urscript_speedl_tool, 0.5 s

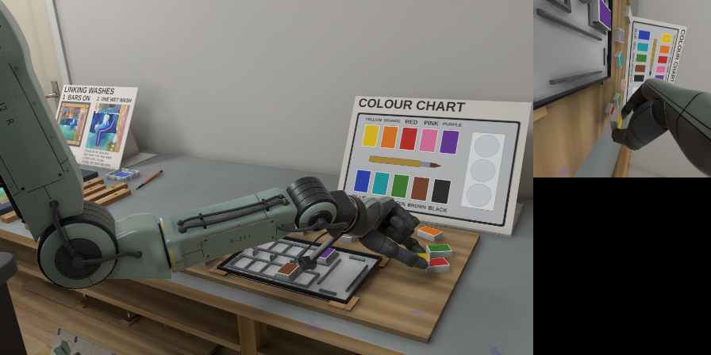R 240 459 814, 79 60 -16, 21 -2 98, 13, tips 19 35 148, 20 79 150, 8 54 75, -13 51 68. Camera 1348, -3 33 94, 100 8 0

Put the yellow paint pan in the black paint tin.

speedl(in_tool([0.109, 0.073, -0.149, -0.57, 0.02, -0.43]), a=5)
rq_move(255)
set_thumb([0.000, 0.000, 0.000])
set_index([0.000, 0.000, 0.000])
set_middle([0.000, 0.000, 0.000])
set_ring([0.000, 0.000, 0.000])
